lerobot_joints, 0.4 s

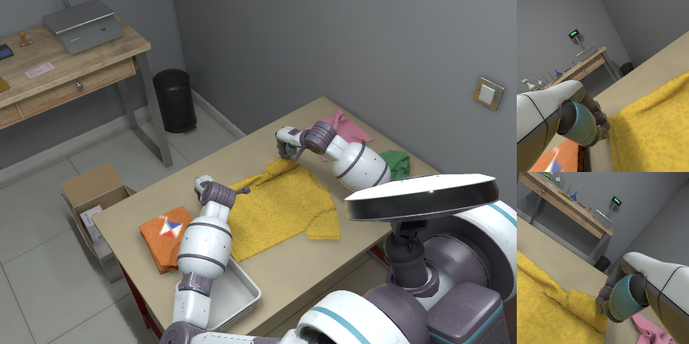R joints 56 31 -15 106 18 -76 24, 829 -307 121, 25 -6 -97, 97 -6 25, 0, tips 18 49 152, 28 59 154, 5 63 155. L joints 76 23 -54 92 17 -66 46, 881 7 59, 24 -4 -97, -96 14 -25, 0, tips 19 -53 152, 30 -64 155, 6 -63 154. Torso joints 438. Base. Camera -140 536 1307, 57 -42 -70, -63 -77 -5
{"right_j1.pos": 55.8, "right_j2.pos": 31.5, "right_j3.pos": -15.3, "right_j4.pos": 106.2, "right_j5.pos": 17.6, "right_j6.pos": -76.4, "right_j7.pos": 23.7, "right_grip.pos": 0, "right_thumb_x.pos": 18.2, "right_thumb_y.pos": 49.2, "right_thumb_z.pos": 152.4, "right_index_x.pos": 27.7, "right_index_y.pos": 59.3, "right_index_z.pos": 153.6, "right_middle_x.pos": 4.6, "right_middle_y.pos": 62.7, "right_middle_z.pos": 154.5, "left_j1.pos": 76.4, "left_j2.pos": 23.4, "left_j3.pos": -54.5, "left_j4.pos": 91.5, "left_j5.pos": 17.0, "left_j6.pos": -66.2, "left_j7.pos": 46.3, "left_grip.pos": 0, "left_thumb_x.pos": 19.1, "left_thumb_y.pos": -53.5, "left_thumb_z.pos": 152.4, "left_index_x.pos": 29.9, "left_index_y.pos": -64.2, "left_index_z.pos": 154.6, "left_middle_x.pos": 5.8, "left_middle_y.pos": -63.3, "left_middle_z.pos": 154.0, "t1.pos": 437.5, "forward.pos": 0.0, "left.pos": 0.0, "turn_left.pos": 0.0}

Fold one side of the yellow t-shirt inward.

{"right_j1.pos": 55.8, "right_j2.pos": 31.5, "right_j3.pos": -15.3, "right_j4.pos": 106.3, "right_j5.pos": 17.6, "right_j6.pos": -76.4, "right_j7.pos": 23.7, "right_grip.pos": 0, "right_thumb_x.pos": 24.4, "right_thumb_y.pos": 74.8, "right_thumb_z.pos": 142.0, "right_index_x.pos": 28.8, "right_index_y.pos": 43.1, "right_index_z.pos": 146.1, "right_middle_x.pos": 6.8, "right_middle_y.pos": 53.7, "right_middle_z.pos": 149.8, "left_j1.pos": 80.4, "left_j2.pos": 19.6, "left_j3.pos": -54.1, "left_j4.pos": 83.7, "left_j5.pos": 22.6, "left_j6.pos": -67.8, "left_j7.pos": 42.1, "left_grip.pos": 31, "left_thumb_x.pos": 21.2, "left_thumb_y.pos": -27.0, "left_thumb_z.pos": 153.0, "left_index_x.pos": 30.1, "left_index_y.pos": -87.0, "left_index_z.pos": 154.5, "left_middle_x.pos": 5.8, "left_middle_y.pos": -86.4, "left_middle_z.pos": 154.2, "t1.pos": 437.6, "forward.pos": 0.0, "left.pos": 0.1, "turn_left.pos": 0.0}
